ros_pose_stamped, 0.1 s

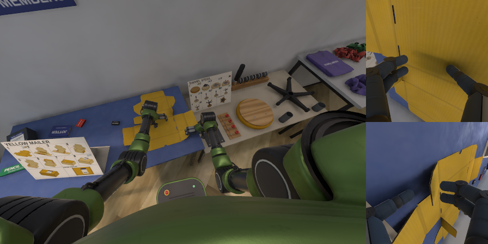R 471 -136 30, 5 69 -72, -2 73 69, 42, tips 0 -30 130, 12 29 130, -12 29 130. L 611 51 36, 15 -42 -89, -9 89 -44, 69, tips 0 44 143, 12 -42 144, -12 -42 144. Base. Camera 95 -13 903, 48 -10 -87, -20 -98 0
right_pose: {position: {x: 0.4707, y: -0.1363, z: 0.0296}, orientation: {x: -0.001, y: 0.928, z: 0.370, w: 0.029}}
right_gripper: {position: 0.0418}
right_thumb: {thumb_x: 0.0000, thumb_y: -0.0301, thumb_z: 0.1298}
right_index: {index_x: 0.0115, index_y: 0.0288, index_z: 0.1302}
right_middle: {middle_x: -0.0115, middle_y: 0.0288, middle_z: 0.1302}
left_pose: {position: {x: 0.6109, y: 0.0507, z: 0.0364}, orientation: {x: -0.060, y: 0.971, z: -0.222, w: 0.063}}
left_gripper: {position: 0.0690}
left_thumb: {thumb_x: 0.0000, thumb_y: 0.0439, thumb_z: 0.1427}
left_index: {index_x: 0.0115, index_y: -0.0422, index_z: 0.1443}
left_middle: {middle_x: -0.0115, middle_y: -0.0422, middle_z: 0.1443}
base: {forward: 0.0000, left: 0.0000, turn_left: 0.000}

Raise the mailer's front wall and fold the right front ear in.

right_pose: {position: {x: 0.4703, y: -0.1125, z: 0.0225}, orientation: {x: 0.074, y: 0.929, z: 0.360, w: 0.036}}
right_gripper: {position: 0.0421}
right_thumb: {thumb_x: 0.0000, thumb_y: -0.0302, thumb_z: 0.1297}
right_index: {index_x: 0.0115, index_y: 0.0291, index_z: 0.1303}
right_middle: {middle_x: -0.0115, middle_y: 0.0291, middle_z: 0.1303}
left_pose: {position: {x: 0.6077, y: 0.0480, z: 0.0259}, orientation: {x: -0.060, y: 0.968, z: -0.237, w: 0.060}}
left_gripper: {position: 0.0746}
left_thumb: {thumb_x: 0.0000, thumb_y: 0.0495, thumb_z: 0.1438}
left_index: {index_x: 0.0115, index_y: -0.0424, index_z: 0.1443}
left_middle: {middle_x: -0.0115, middle_y: -0.0424, middle_z: 0.1443}
